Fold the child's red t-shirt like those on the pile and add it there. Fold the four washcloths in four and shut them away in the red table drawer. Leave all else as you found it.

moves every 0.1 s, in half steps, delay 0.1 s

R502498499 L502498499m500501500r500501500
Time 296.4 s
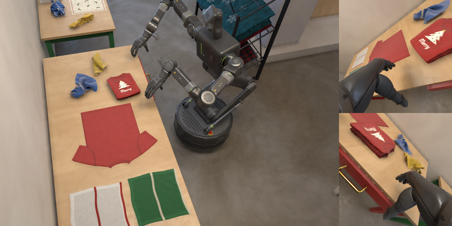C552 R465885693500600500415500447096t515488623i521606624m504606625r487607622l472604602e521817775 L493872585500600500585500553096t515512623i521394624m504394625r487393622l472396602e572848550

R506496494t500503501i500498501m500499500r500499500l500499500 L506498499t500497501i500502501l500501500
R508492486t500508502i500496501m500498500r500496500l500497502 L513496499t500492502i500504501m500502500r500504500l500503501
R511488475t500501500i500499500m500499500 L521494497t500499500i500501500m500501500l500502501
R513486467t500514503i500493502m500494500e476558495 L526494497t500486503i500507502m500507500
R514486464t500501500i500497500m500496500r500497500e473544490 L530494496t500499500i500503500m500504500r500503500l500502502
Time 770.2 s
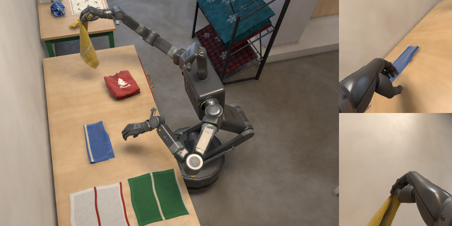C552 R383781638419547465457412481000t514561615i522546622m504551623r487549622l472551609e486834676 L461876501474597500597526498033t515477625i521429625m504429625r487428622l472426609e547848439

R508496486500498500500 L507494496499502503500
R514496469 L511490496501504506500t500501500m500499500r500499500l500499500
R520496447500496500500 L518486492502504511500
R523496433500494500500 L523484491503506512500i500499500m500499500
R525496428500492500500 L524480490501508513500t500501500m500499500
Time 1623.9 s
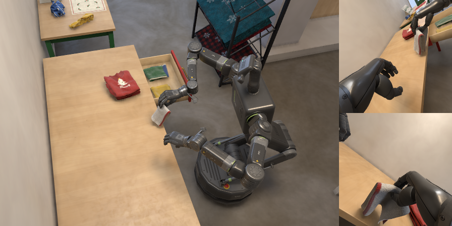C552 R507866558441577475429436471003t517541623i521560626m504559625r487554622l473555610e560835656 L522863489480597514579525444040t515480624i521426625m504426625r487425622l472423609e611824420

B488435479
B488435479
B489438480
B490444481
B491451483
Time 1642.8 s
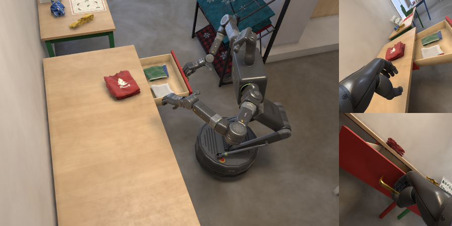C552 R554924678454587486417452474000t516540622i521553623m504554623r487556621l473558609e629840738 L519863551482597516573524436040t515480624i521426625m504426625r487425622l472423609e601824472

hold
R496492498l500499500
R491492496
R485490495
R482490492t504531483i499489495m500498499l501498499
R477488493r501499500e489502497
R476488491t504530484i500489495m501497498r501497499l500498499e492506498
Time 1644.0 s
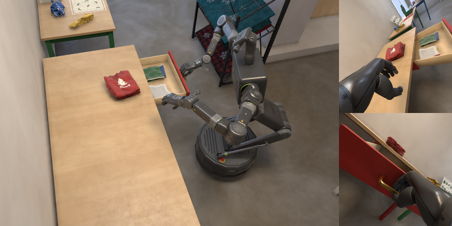C552 R547924676454588486416452474000t516540622i522550622m505551622r488553620l473557609e622841737 L519863551481597516573524436040t515480624i521426625m504426625r487425622l472423609e601824472

R464488486m500498499e485508497
R461488485l501498499e478510494
R460486486l501497499e478508494
R457486486e474510492
R456486484l500499500e474510492
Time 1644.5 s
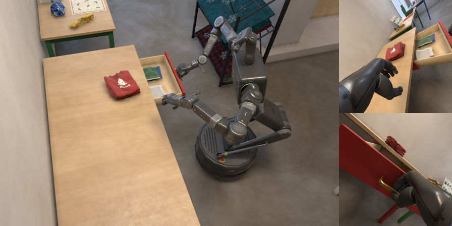C552 R539924673454588486416452474000t516540622i522550622m505550622r488553620l473557609e617843736 L519863551482597516573524436040t515480624i521426625m504426625r487425622l472423609e601824472

R456486484e468508489
R456486484l500498500
R453486483
R453486483
R453486483l501497499
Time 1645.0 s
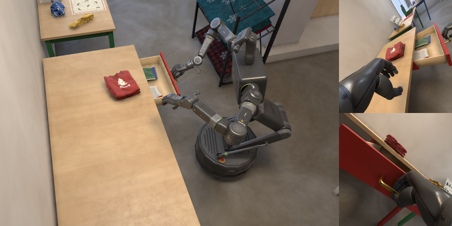C552 R529924670454588486416452474000t516540622i522550622m505550621r488553620l472557610e608846733 L519863551482597516573524436040t515480624i521426625m504426625r487425622l472423609e601824472

R453486483
R453486483
R453486483
R453486483
R454486485
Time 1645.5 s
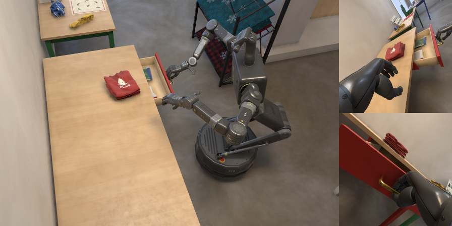C552 R520924667454588486416452474000t516540622i522549622m505550621r488553620l473556609e602847730 L519863551482597516573524436040t515480624i521426625m504426625r487425622l472423609e601824472

R454486485e464496482
R457486486e464494482
R459486485
R460486486
R461486485
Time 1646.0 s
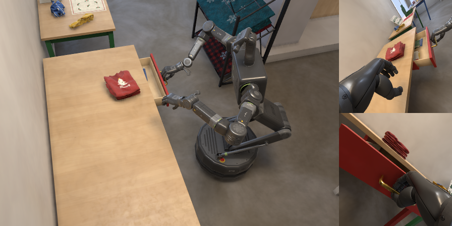C552 R511924665454588486416452474000t516540622i522549622m505550621r488553620l473556609e594848726 L519863551482597516573524436040t515480624i521426625m504426625r487425622l472423609e601824472

R462486487
R465486488
R468486489
R471486489
R472486491
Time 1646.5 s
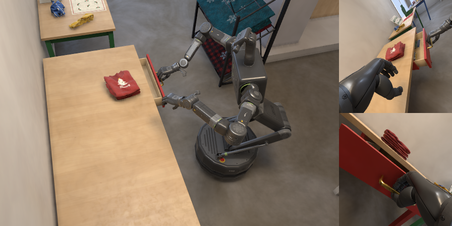C552 R503924662454588486416452474000t516540622i522549622m505550621r488552620l472556609e588849722 L519863551482597516573524436040t515480624i521426625m504426625r487425622l472423609e601824472

R473486490m500499500
R474486492
R476486491e480492486
R477486493e480492486
R477486493e483492487
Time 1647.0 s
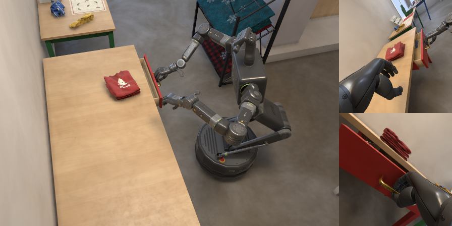C552 R498924661454588486416452474000t516540622i522549622m505550622r488552620l472556609e586849720 L519863551482597516573524436040t515480624i521426625m504426625r487425622l472423609e601824472

R479486492
hold
R491486496
hold
Rr500499500
hold
R491486496
R483486494
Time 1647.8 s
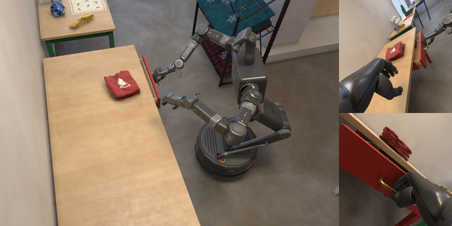C552 R495924660454588486416452474000t516540622i522549622m505550622r488552620l472556609e584849718 L519863551482597516573524436040t515480624i521426625m504426625r487425622l472423609e601824472

R477486493
R476486491r500499500
R476486491
R476486491r500498499
R474486492
